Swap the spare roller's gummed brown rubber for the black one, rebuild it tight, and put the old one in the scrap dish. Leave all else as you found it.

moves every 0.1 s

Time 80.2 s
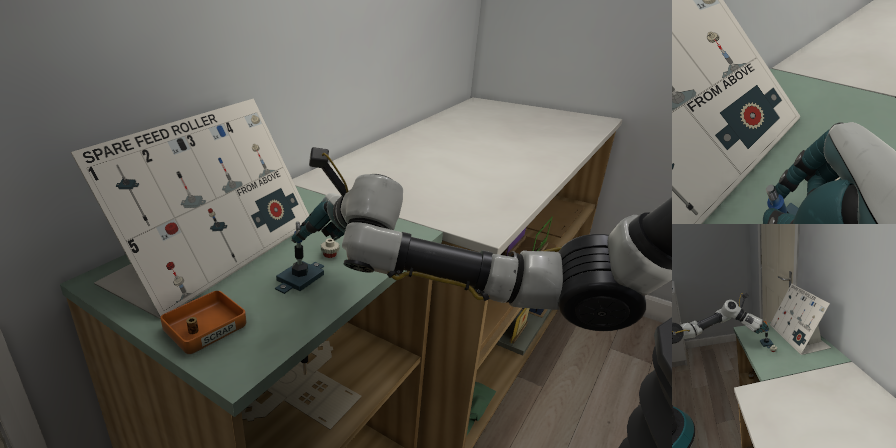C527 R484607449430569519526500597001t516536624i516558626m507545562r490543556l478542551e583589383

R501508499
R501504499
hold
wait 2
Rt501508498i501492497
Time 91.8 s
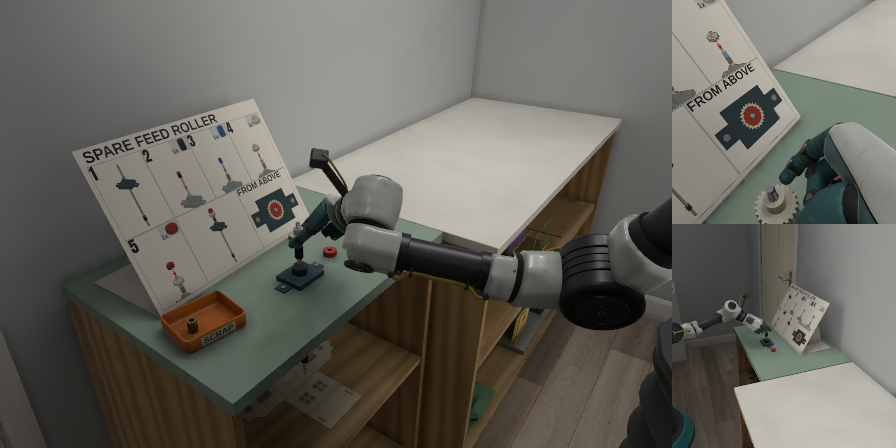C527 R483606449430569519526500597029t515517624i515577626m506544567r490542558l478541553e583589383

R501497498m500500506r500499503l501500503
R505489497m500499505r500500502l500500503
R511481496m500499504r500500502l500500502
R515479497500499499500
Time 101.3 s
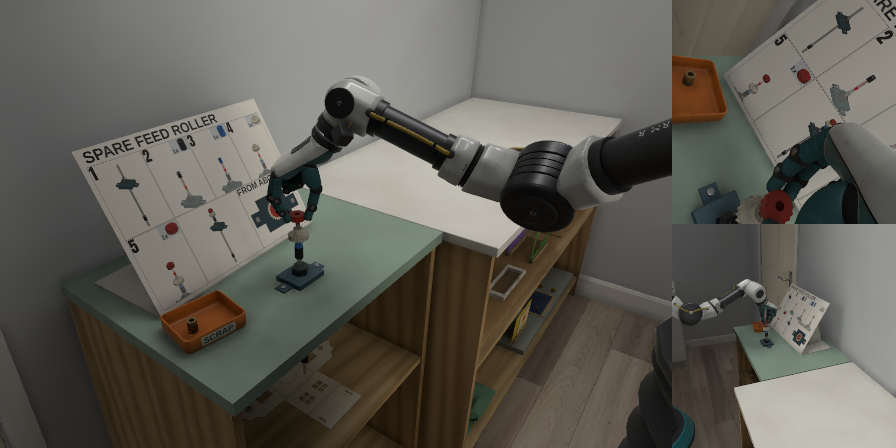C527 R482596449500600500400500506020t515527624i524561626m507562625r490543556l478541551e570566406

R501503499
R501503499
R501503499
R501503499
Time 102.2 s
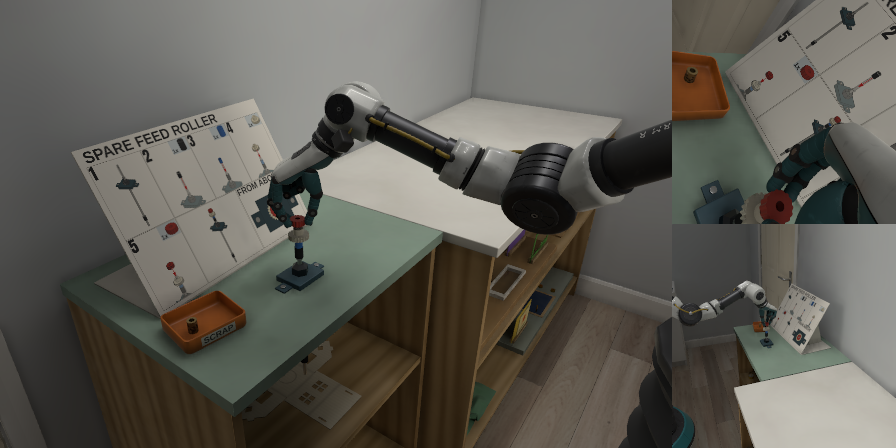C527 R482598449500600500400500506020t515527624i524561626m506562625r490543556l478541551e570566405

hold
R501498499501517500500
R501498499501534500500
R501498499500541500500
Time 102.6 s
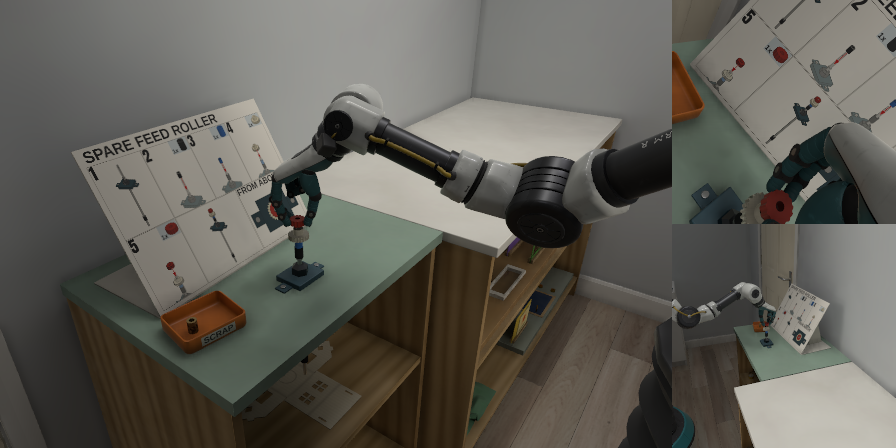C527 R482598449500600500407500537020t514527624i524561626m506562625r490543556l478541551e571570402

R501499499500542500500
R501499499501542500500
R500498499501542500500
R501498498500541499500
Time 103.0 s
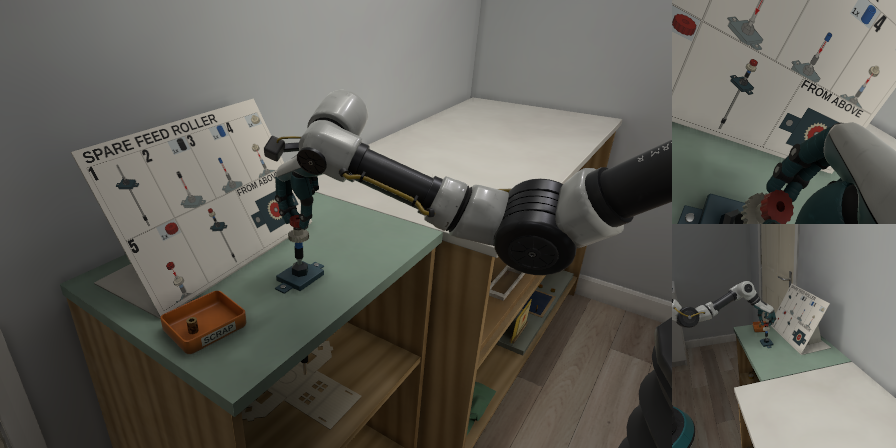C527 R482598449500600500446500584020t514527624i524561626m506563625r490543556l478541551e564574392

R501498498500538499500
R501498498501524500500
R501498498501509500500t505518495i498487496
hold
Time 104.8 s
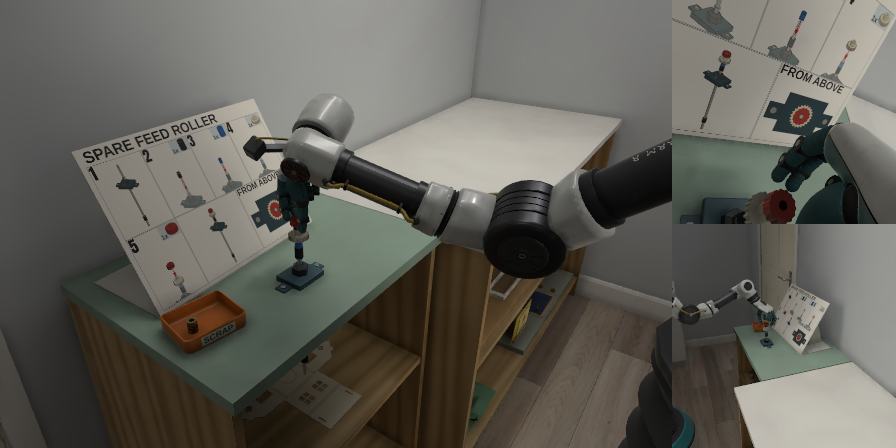C527 R482599449501600500452501588038t515520625i524573626m506573626r490541564l478540558e560573389

R501499500500447500500l501500501
R501498499500444501500r500499501
R501498499500448501500
R501498498500452501500
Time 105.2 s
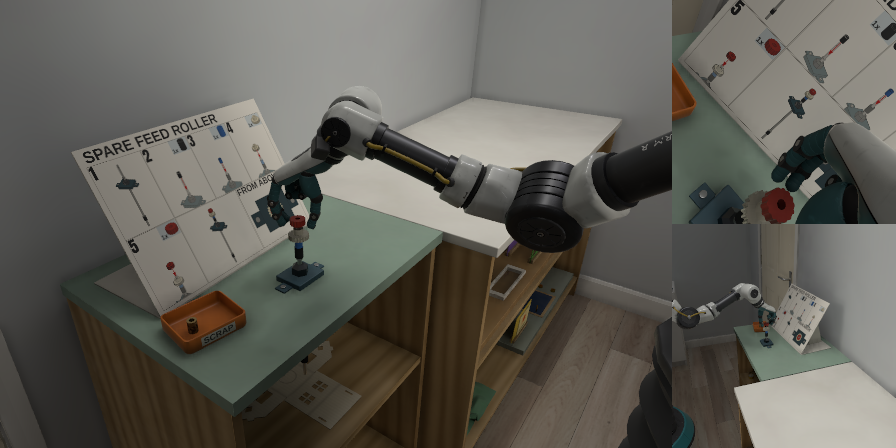C527 R482599449501600500404501528038t515520625i524573626m506573626r490540566l479540559e570571401

R496498498500465501500
R491498499499484501500
R489498494
R491497489
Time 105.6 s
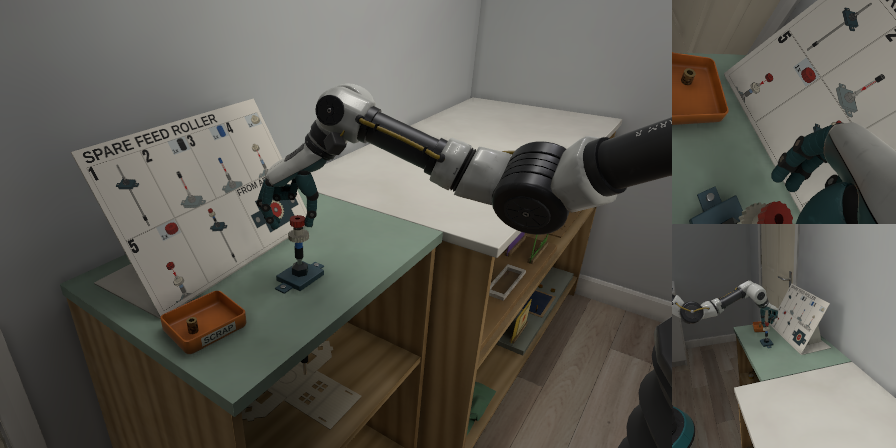C527 R479599448500600500400500505044t513514625i524573626m506573626r490540566l479540559e567565404

R490498488t501506500
R487498491t503510499
R485498497t502513499
R486498505t500515498
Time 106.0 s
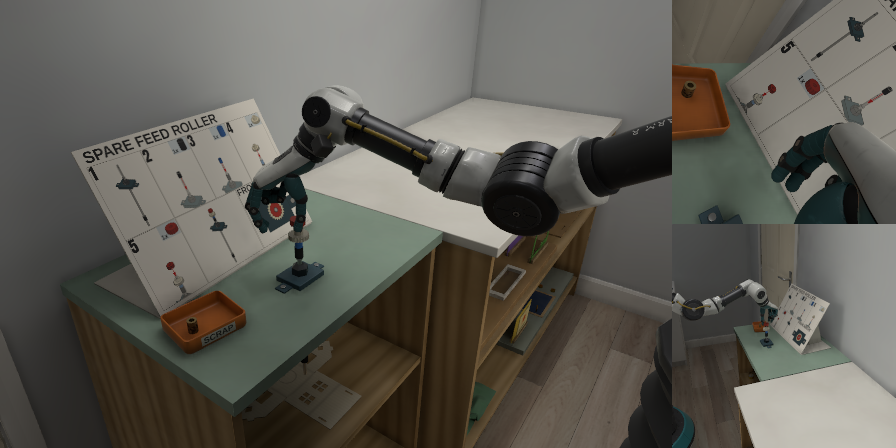C527 R474599446500600499400500505040t519518625i524573626m506573626r490540566l479540559e562564401

R490498511t497514498
R497498515501500500500t495509499
R505498515t495503500
R511498511t496498500
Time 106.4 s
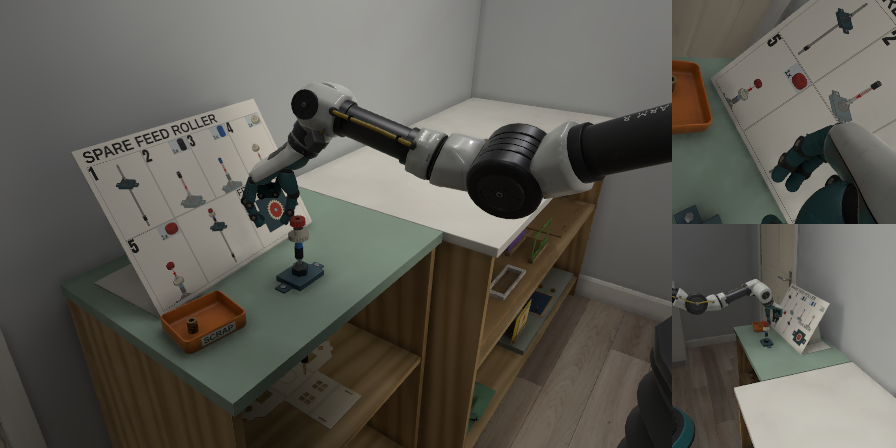C527 R472599452500600500400500505028t515530623i524573626m506573626r490540566l479540559e557558401

R515498505t498495501
R516498498t499492501
R514499491t501489502
R510499485t503488502
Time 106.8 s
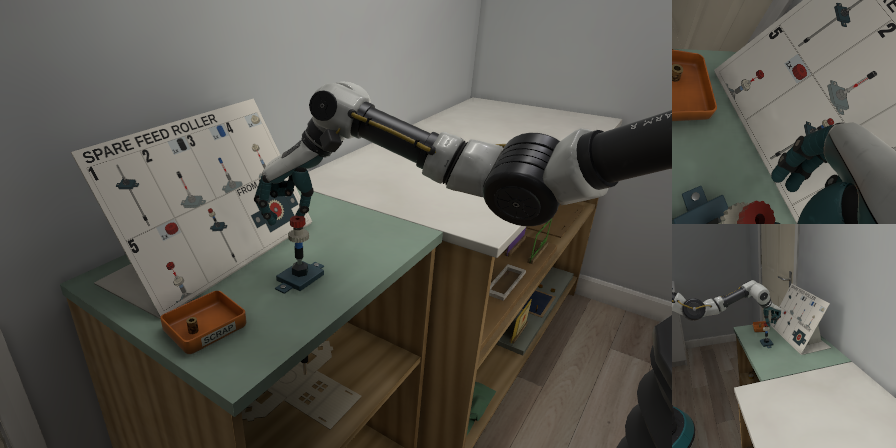C527 R478599452500600501400500505034t508524623i524573626m506573626r490540566l479540559e564562404

R505499482t506490502
R497499481t509494501
R490499483t509500500
R486498489t508505500
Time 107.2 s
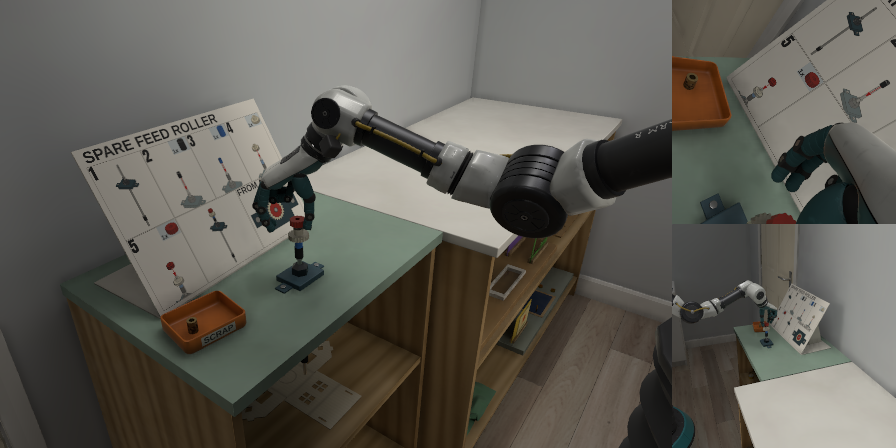C527 R477600446500600500400500505047t516511625i524573626m506573626r490540566l479540559e565566402

R485498497t505508500
R487498505t502509499
R491498510t498509499
R498497514t496507499
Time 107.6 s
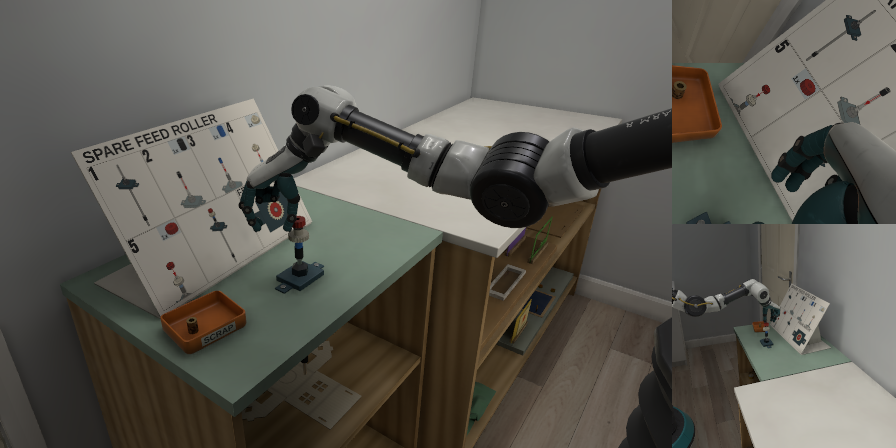C527 R471599448500600499400500505036t523522624i524573626m506573626r490540566l479540559e558561400

R505497515t493504500
R512498513t491500500
R516500507t491495501
R518501500t493491501
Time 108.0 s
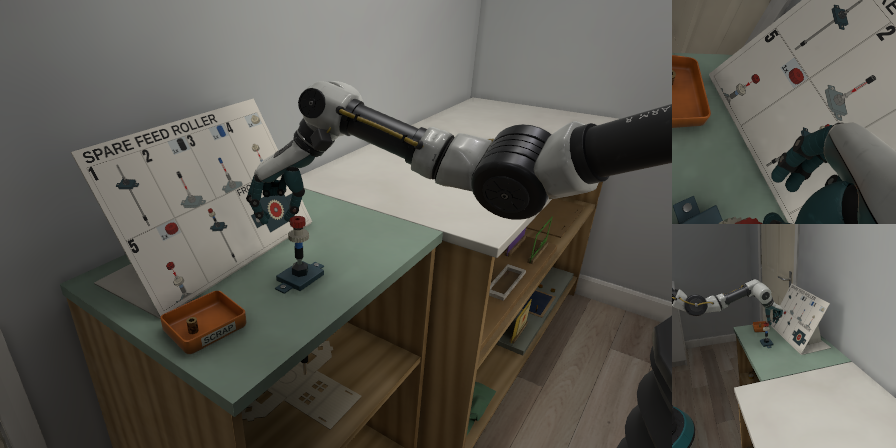C527 R475599454500600500400500506027t513531623i524573626m506573626r490540566l479540559e559559403

R516500492t496487502
R512500485t500487502
R505499482t503489501
R498499481t506494501
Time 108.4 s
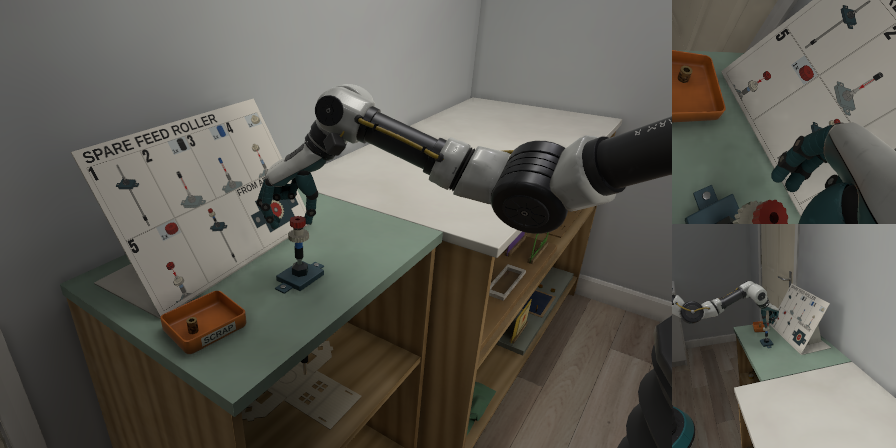C527 R479599449500600501400500505044t507515624i524573626m506573626r490540566l479540559e566565404

R491499484t508498501
R487499489t509504500
R485498496t508509500
R486498503t504513499
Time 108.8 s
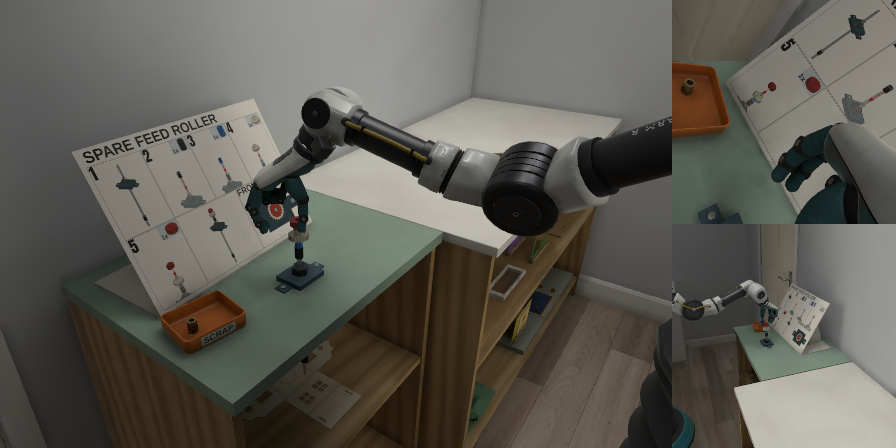C527 R474600446501600500400501505048t520510625i524573626m506573626r490540566l479540559e562564400

R490498510t500515499
R497498515t496513499
R504498516t492509499
R511498513t491503500
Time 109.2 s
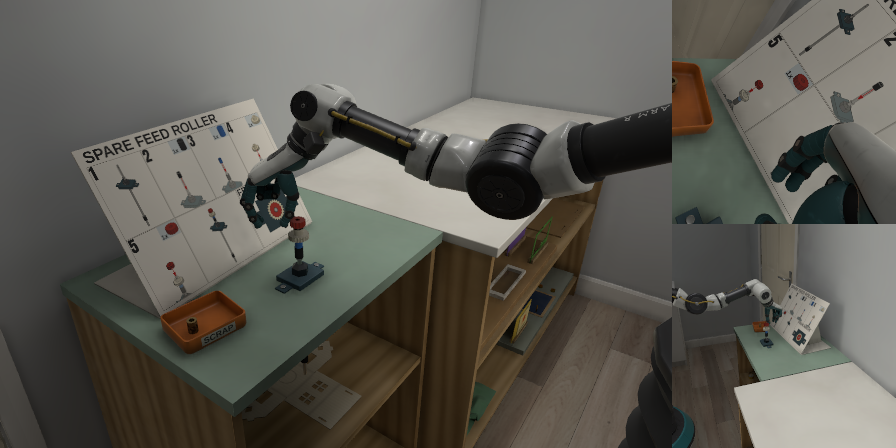C527 R472600452500600500400500506029t520529623i524573626m506573626r490540566l479540559e557558401

R516499507t491498500
R518499499t493494501
R516499491t496490502
R511499485t500489502
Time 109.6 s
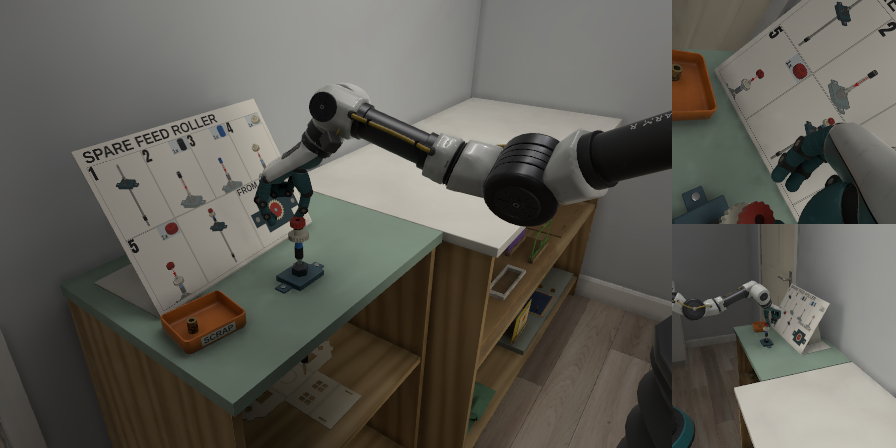C527 R478599452500600501400500505031t507527623i524573626m506573626r490540566l479540559e564562404

R511499486t504489502
R514500489t508492501
R512499494t509496501
Rt504501500
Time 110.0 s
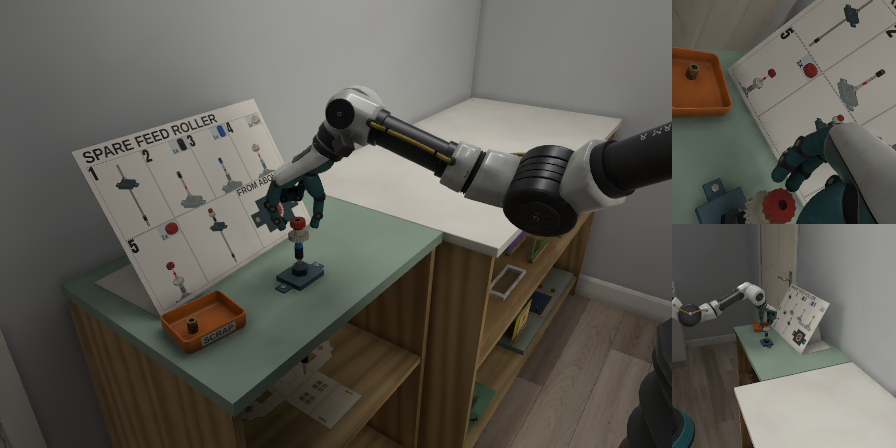C527 R482600449500600500400500505041t515517625i524573626m506573626r490540566l479540559e571567405

Rt501503500
hold
hold
R497497498t500501500
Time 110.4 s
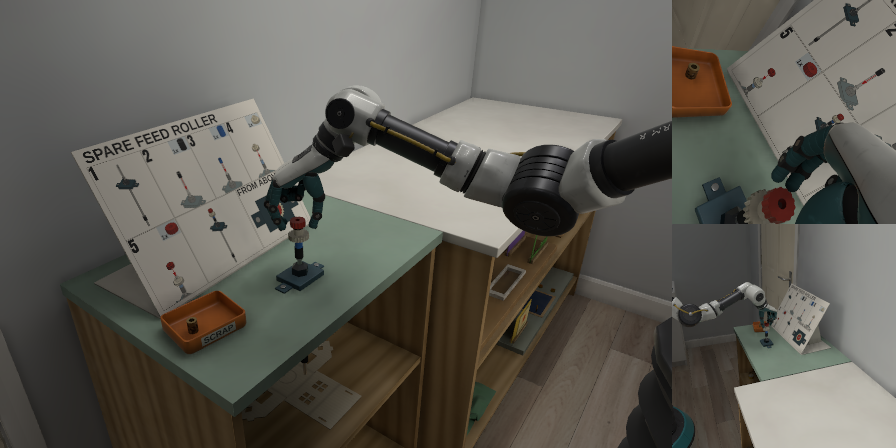C527 R482600449500600500400500505038t515520625i524573626m506573626r490540566l479540559e571567405

R491497498
R488498495
R490498490
R490498488t501506500
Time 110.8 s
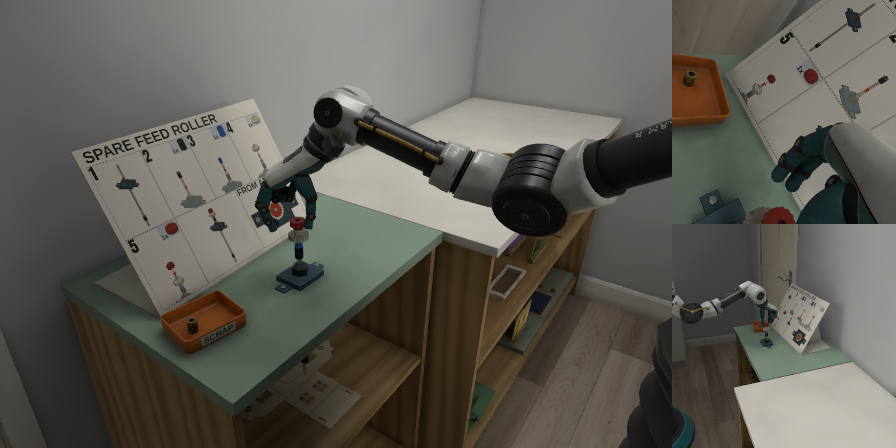C527 R478600447501600500400501506045t514513625i524573626m506573626r490540566l479540559e566566403

R487498491t502509499
R485498497t501512499
R486498505t499514499
R490498511t496513498
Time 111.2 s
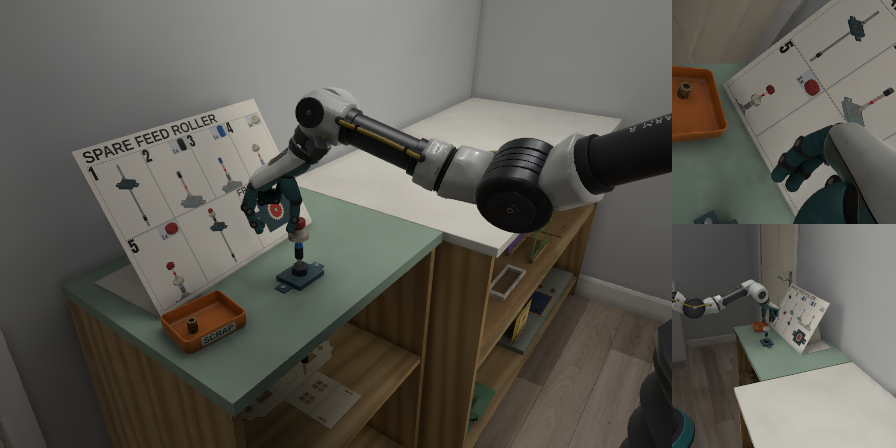C527 R472600447500600500400500505036t519523625i524573626m506573626r490540566l479540559e560563400

R498498516t495508498
R505498515t495502499
R511498512t496498500
R515498505t497495501
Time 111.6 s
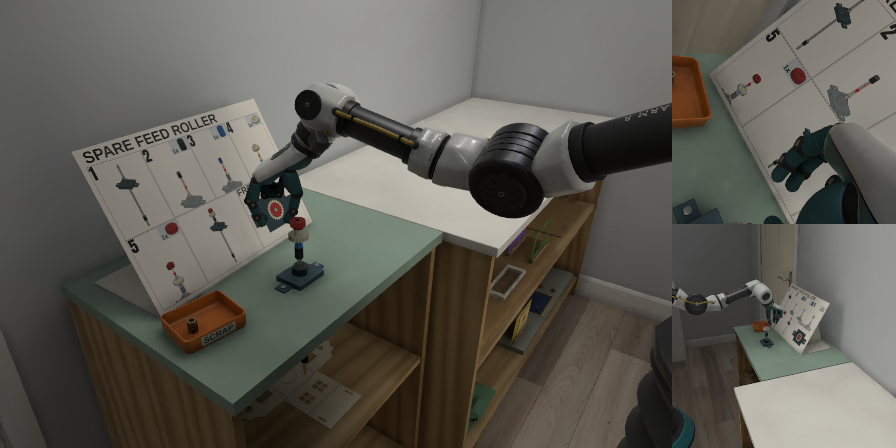C527 R474600453500600500400500506029t513530623i524573626m506573626r490540566l479540559e558558402

R516498498t499493501
R514499491t501491502
R510499485t503490502
R505499482t506491502
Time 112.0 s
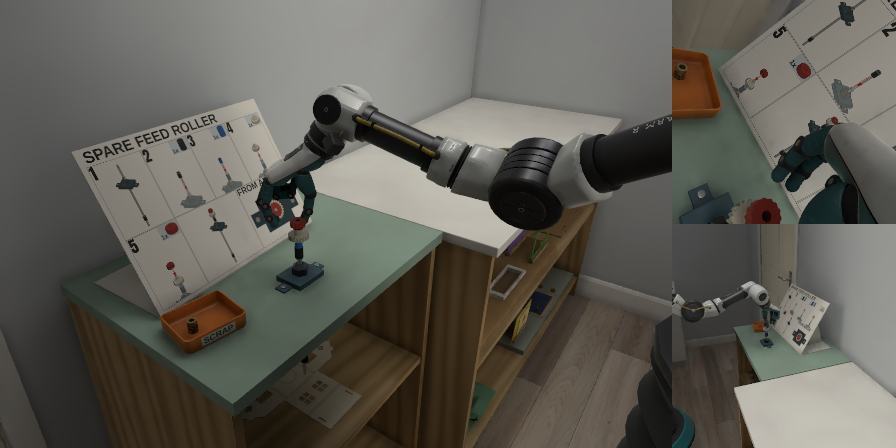C527 R479600451500600501400500505038t507520624i524573626m506573626r490540566l479540559e565564404

R498499481t509494501
R490498483t510499501
R485498489t509504500
R485498497t506508500
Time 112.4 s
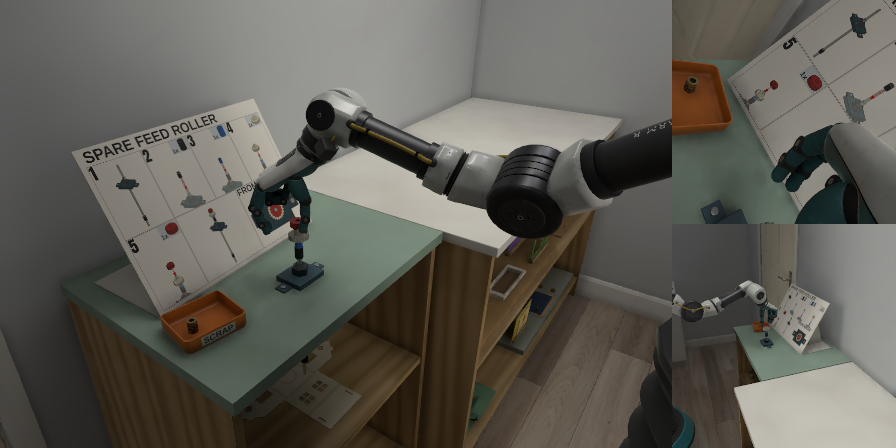C527 R475600446501600500400501505045t519513625i524573626m506573626r490540566l479540559e563566401

R487498505t502511499
R491498510t498510499
R497498514t495509499
R505498515t493505500
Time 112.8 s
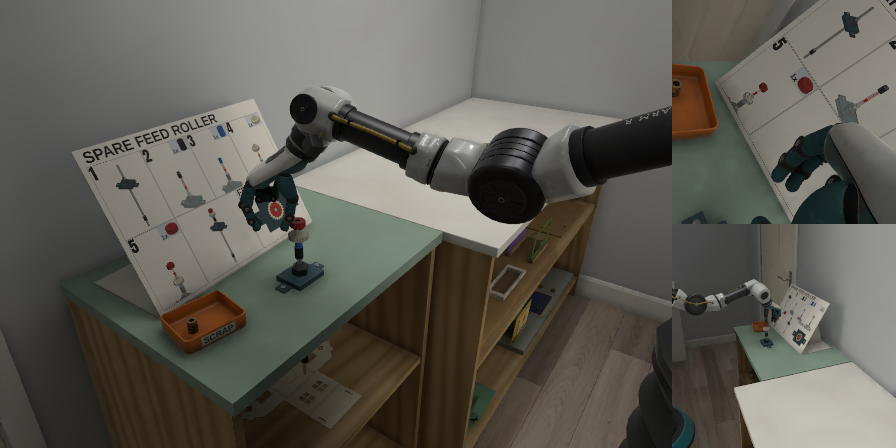C527 R471600450500600500400500505032t523527624i524573626m506573626r490540566l479540559e557560400

R512498514t491500500
R516499508t491495501
R518500500t492490501
R516500492t495487502
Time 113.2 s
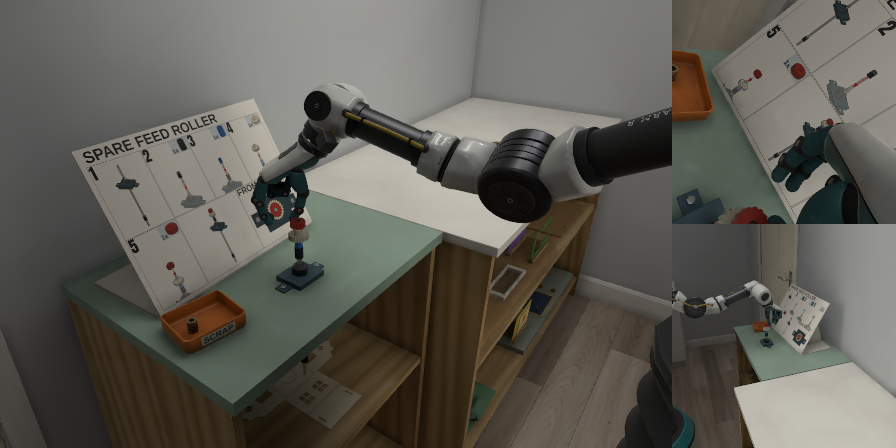C527 R477600453500600500400500506029t511529623i524573626m506573626r490540566l479540559e562561404

R512500485t499486502
R511499485t503489502
R513499490t507493501
R511498496t506499500
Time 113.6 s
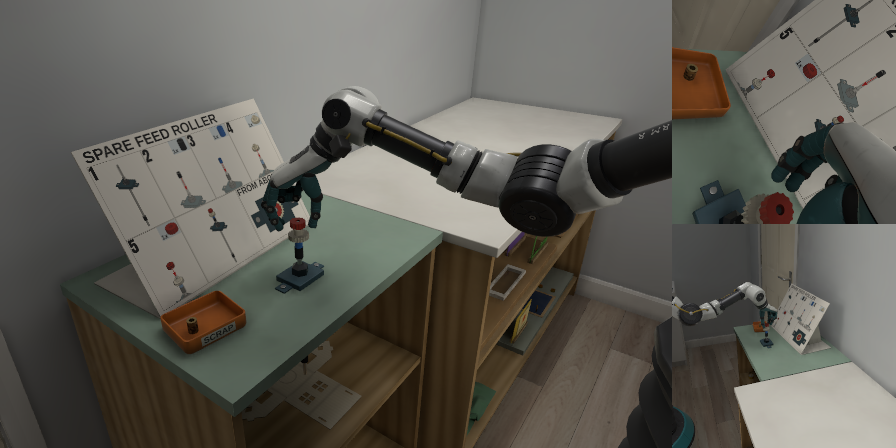C527 R482600449500600500400500505042t513516625i524573626m506573626r490540566l479540559e569567404

Rt503503500
Rt502505500
hold
R501498498i500498500m500498500
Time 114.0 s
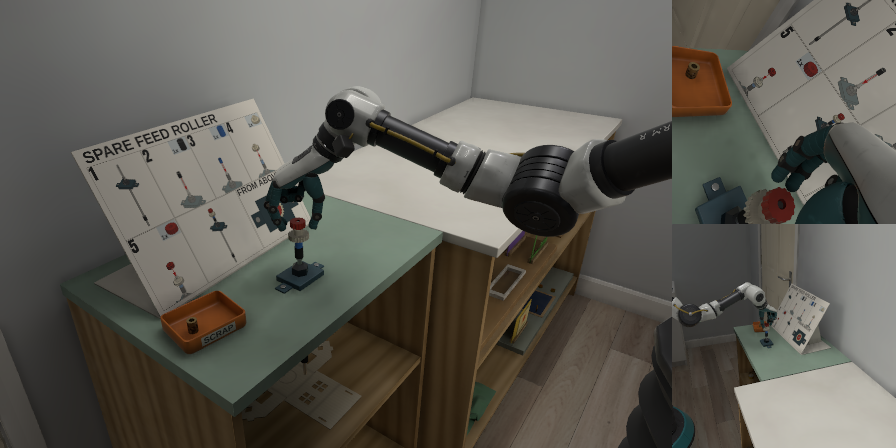C527 R482600449500600500400500505038t515520625i524573626m506573626r490540566l479540559e571567405

Rt500506500i500494500m500494500
Rt500506500
Rt500506500i500494500m500494500
Rt500506500i500494500m500494500
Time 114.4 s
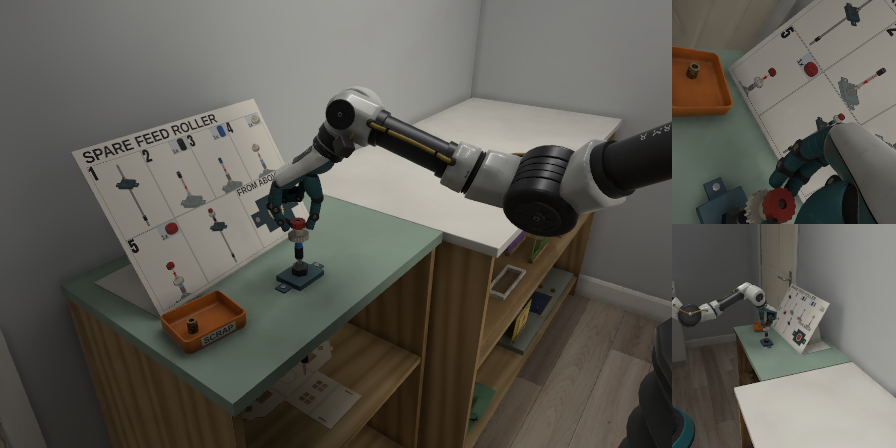C527 R482600449500600500400500505025t515526625i524566626m506567626r490540566l479540559e571567405

Rt500506500i500494500m500494500
Rt500501500i500494500m500499500
Rt500509497i499495498m500495497
Rt502523492i498490496m500489495r500500497l500500498
Rt504535485i497484493m500484492
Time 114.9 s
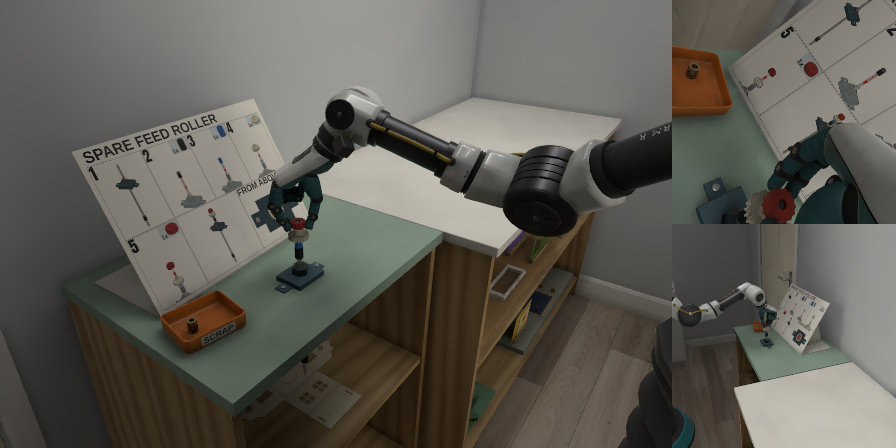C527 R482600449500600500400500505020t515528625i524563625m506564625r490540565l479540559e571567405

Rt504535485i497483494m499484493r500500497l501500497
Rt503535485m499483493r500500497
Ri498482493r500500497l501501498
R501497499500504500500i498482493r500500497l500500498
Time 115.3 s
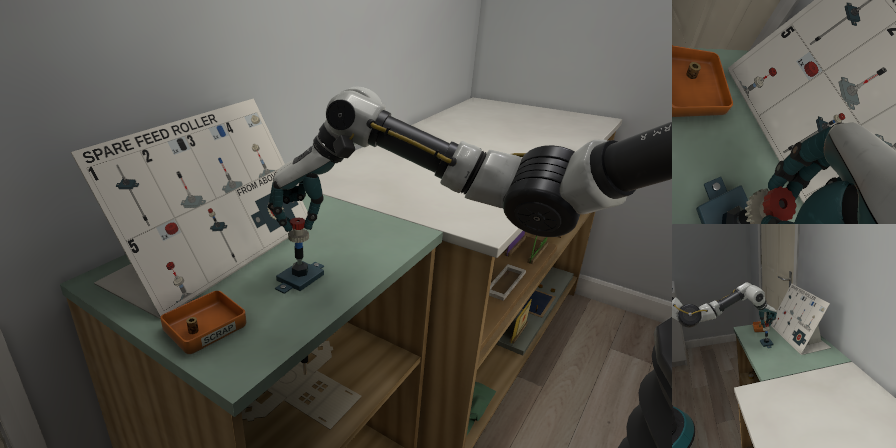C527 R482600449500600500400500505019t515529624i524563625m505563625r490540561l479540555e571567405

R501498499500510500500r500500497l500500498
R501498499500514500500
R501497499501515500500r500501497l500501498
R501498499501515500500
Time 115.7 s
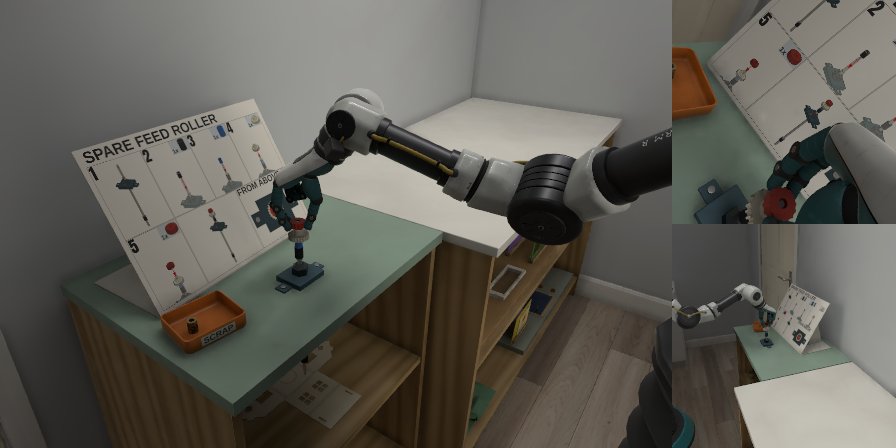C527 R482600449500600500403500523018t514530624i525562625m506563625r490540558l479540553e572570403

R501498499500515500500
R501498499500515500500t506534485m500483492r500501499l500501499
R501498499500515500500
R501498499500515500500
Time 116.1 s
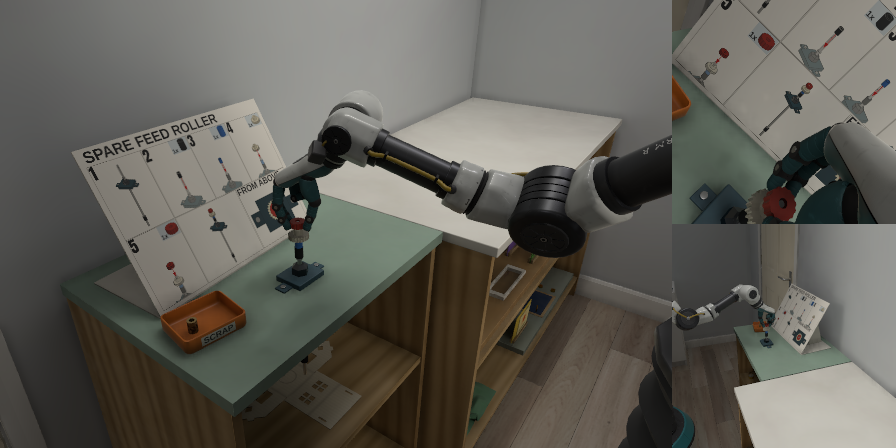C527 R482600449500600500411500545018t514529624i525562625m507564625r490541557l478542552e571573400

R501498499500515500500m498483492r499501499l500500499
R501497499500515500500
R501497499501515500500
R501498499501515500500
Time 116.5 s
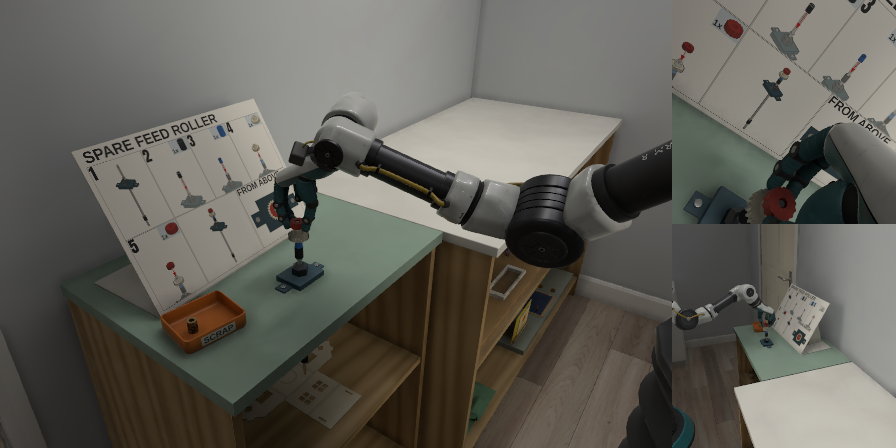C527 R482600449500600500423500564018t514530624i525562625m505563625r490542556l478542551e569574396

R501498499500515500500
R501497500500515499500
R501497500500516499500
R501498499500516500500t509534485r500501500
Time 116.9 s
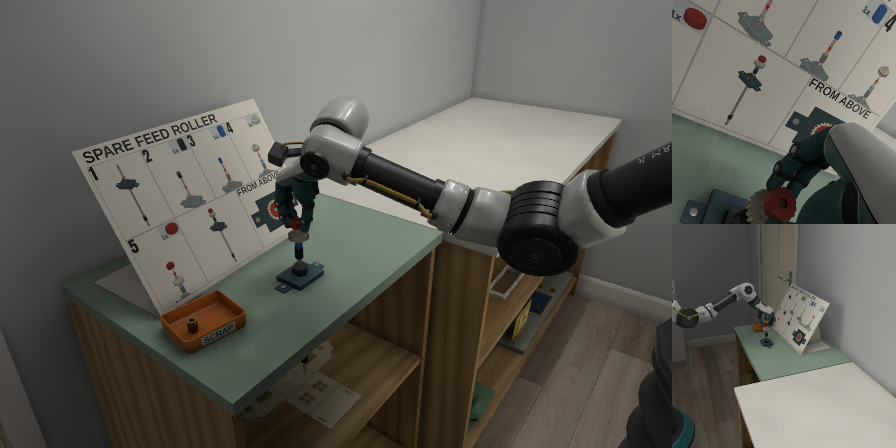C527 R482600449500600500439500579018t512530624i525562625m505564625r490542556l478542551e565575392

R502498500500515500500
R502497500501512500500
R502497500501509500500
R502497500500507500500
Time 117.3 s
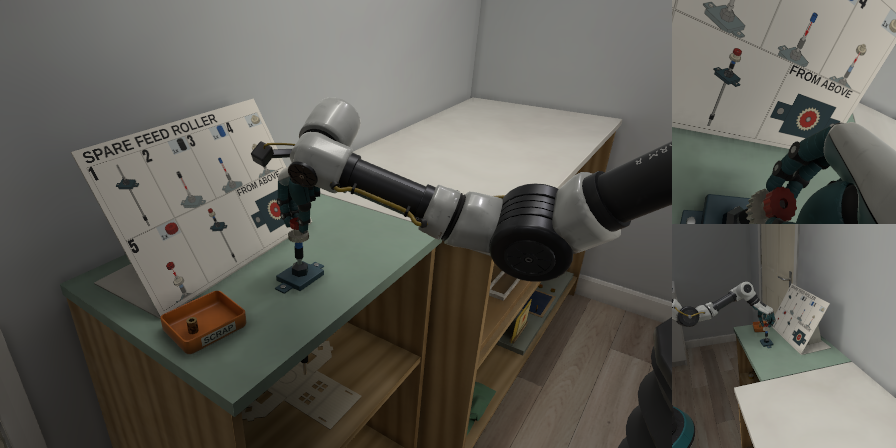C527 R482600449500600500454500589018t512530624i525561625m505564625r490543556l478542551e562574389

R501497499500506500500t511534485
R501497499500505500500
R502497500500505500500t512534484m500482491
R502497500500506500500
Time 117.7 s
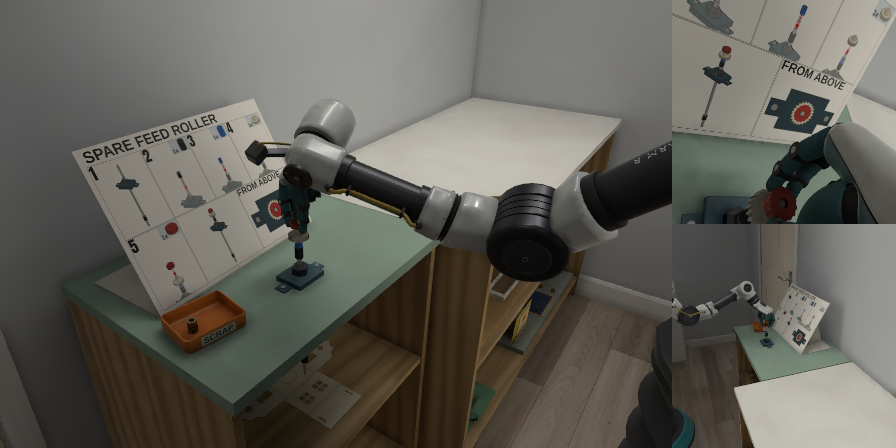C527 R482600449500600500461500592018t512530624i525561625m506564625r490543556l478542551e560574388

R502497500500506499500t513535484i496483493
R501497499500505499500
R501497499501505500500
R501497499500506500500
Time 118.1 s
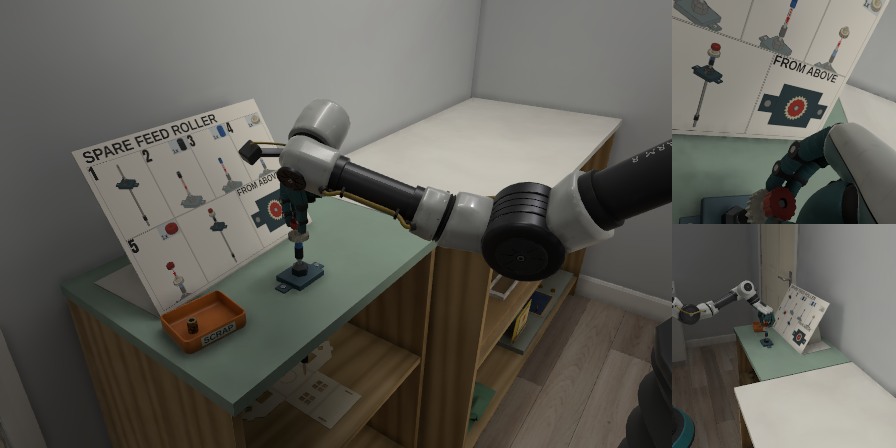C527 R482600449500600500468500595018t512530624i526561625m507564625r490543556l478542551e559573387

R501497499500506500500t514535484i495483493
R501498499500508500500
R501498499500500500500
hold
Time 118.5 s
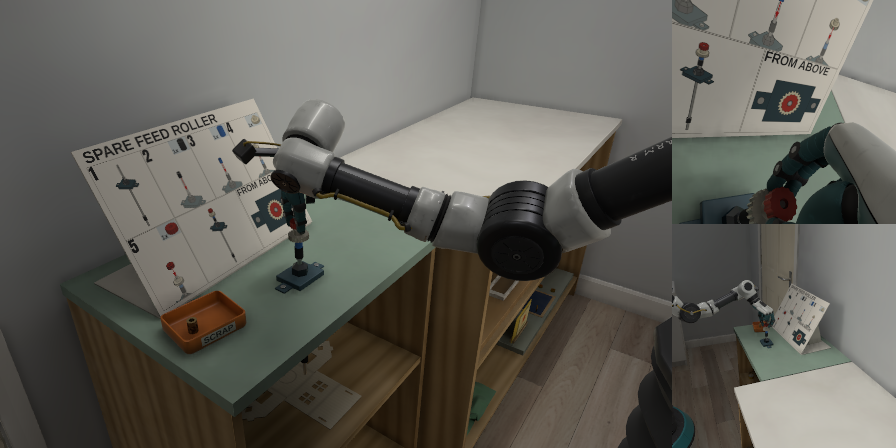C527 R482600449500600500473500596018t512530624i524561625m507564625r490543556l478542551e557572386

hold
Rt516535484
hold
Rt516534485m498482492
Rt508517495i498492497m499491497
Rt499500500i500501500m501500500
Rt500498500i500502500m501502500
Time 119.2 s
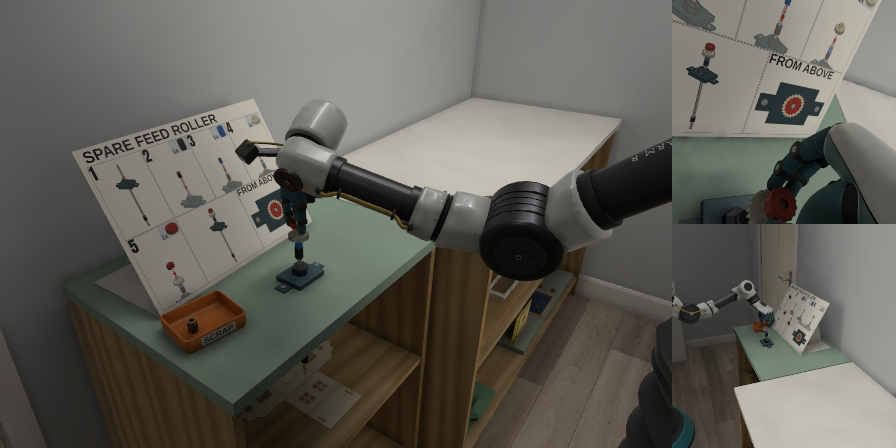C527 R482600449500600500471500596021t511528624i525563625m507565626r490543556l478542551e558572387

Rt500496500i500504500m501504500
Rt502489500i500511500m500511500r500499502l500499502
Rt503486500i500516500m500513500r500499504l500499503
Rt503491500i499512500m499508500r500497505l501498506
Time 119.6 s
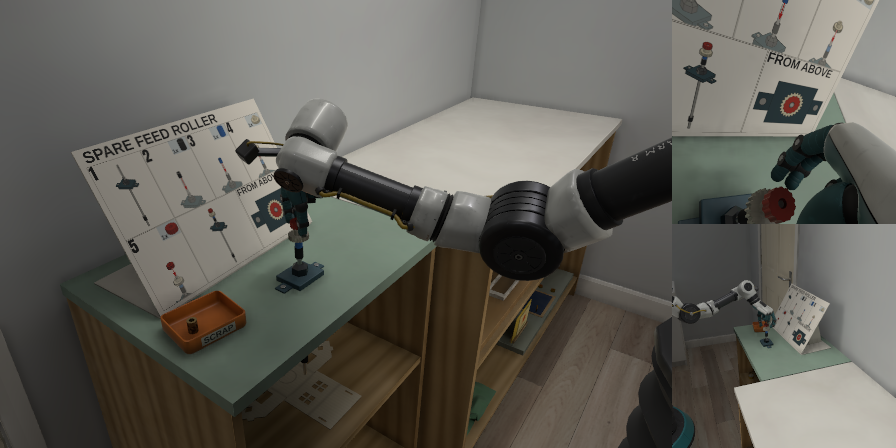C527 R482600449500600500472500596045t514516624i525576625m507577626r490542559l478541553e558572387

Rt502497500i499504500r500499506l501500504
Rr500500504l500500502
Rr500501503l500500502
R502491498501500501500t500501500r500500502
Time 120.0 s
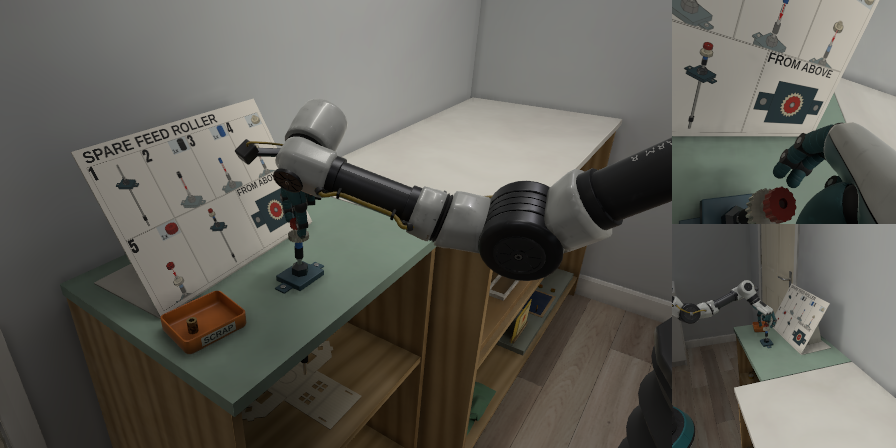C527 R482600449500600500472500596047t515516624i524577625m506578626r490541564l478540557e557572387

R503481497501500502500r500500502
R506474495504500505500l501500502
R510472492507500509500r500499501
R514476489510500512500
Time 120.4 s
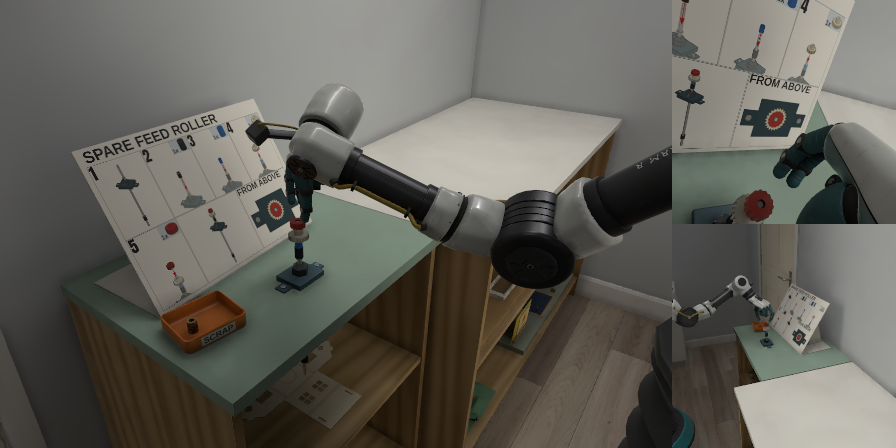C527 R485590447490599508472490596046t515516624i524577625m506578626r490540566l479540559e562576387

R515480488511500513500l500499501
R515485488511500513500
R514487489510500514500
R514488488510500514500
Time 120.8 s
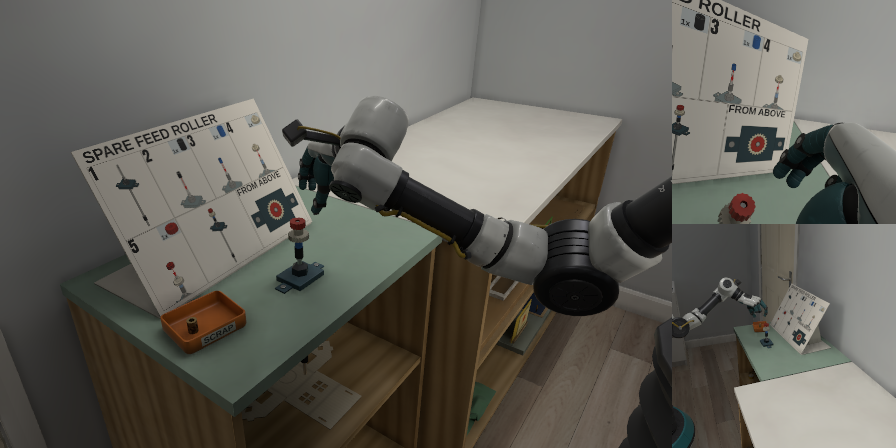C527 R490584443471593524477469592046t515516624i524577625m506578626r490540566l478539560e575585385

R515488488511500513500
R514489488510500513500
R513489489510500513500
R511491491508500510500
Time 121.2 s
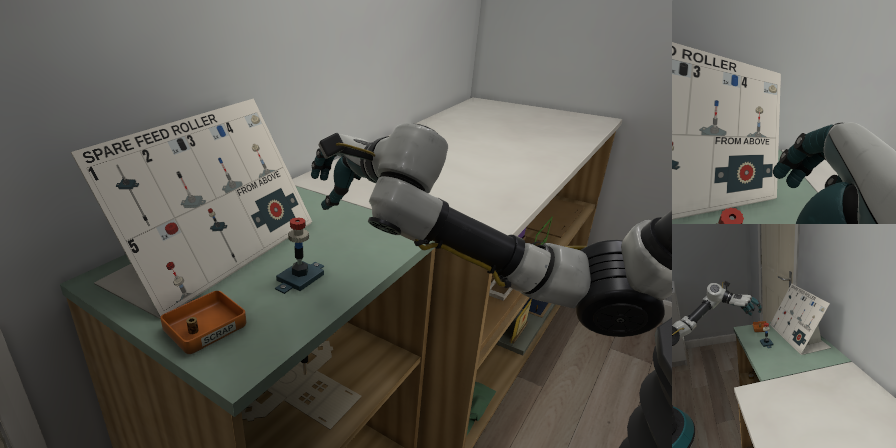C527 R495579439454581538484451586046t515516624i524577625m506578626r490540566l478539560e588591382

R508494493505500507500
R504496496503500504500
hold
R500498499
